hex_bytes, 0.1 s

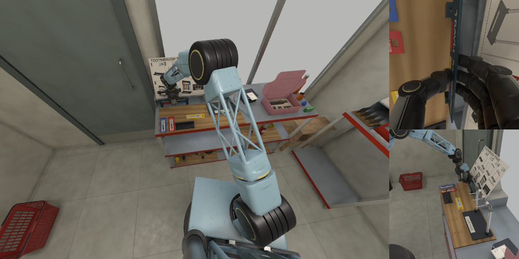R -168 727 805, -5 93 36, -14 -36 92, 0, tips 0 -12 175, 30 10 178, 0 10 177, -30 10 177. Base. Camera 843, 0 82 57, 100 0 0

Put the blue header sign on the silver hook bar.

77981370A8297E481CFFF800800800800800800800800800800800800800800800
